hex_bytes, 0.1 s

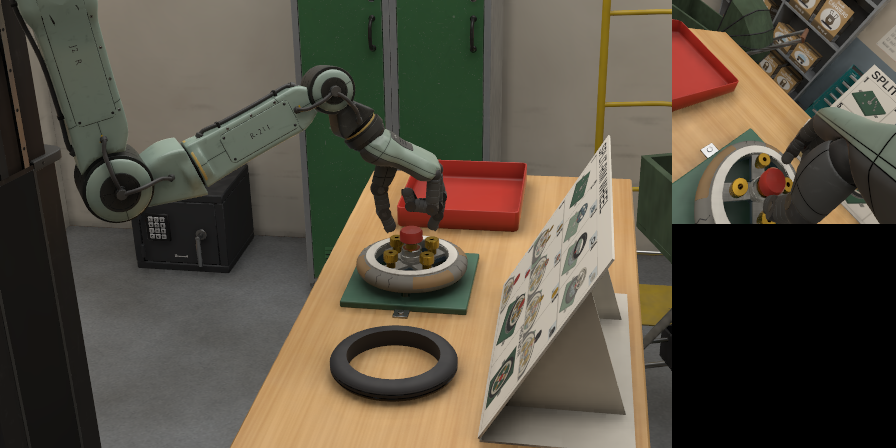R 88 693 1559, 0 100 0, 100 0 1, 31, tips 19 22 148, 19 91 150, 8 52 89, -13 49 80. Camera 804, -2 41 91, 100 5 0

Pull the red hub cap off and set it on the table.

809800858800800800BC8800800800800800800800800800800800800
